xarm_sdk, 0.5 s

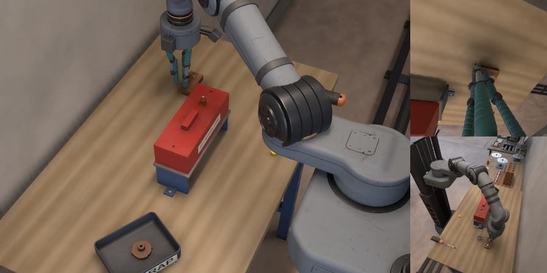R 599 -304 44, 0 0 -100, 84 -54 0, 17. Base. Camera 70 694 1059, 28 -61 -74, -91 -42 0
arm.set_servo_cartesian([598.8, -304.3, 44.3, 179.8, -0.1, 57.6])
arm.set_gripper_position(112)
base.move(0.0, 0.0, 0.0)

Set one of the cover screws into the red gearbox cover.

arm.set_servo_cartesian([587.8, -311.1, 31.0, 179.8, -0.2, 57.6])
arm.set_gripper_position(39)
base.move(0.0, 0.1, 0.0)
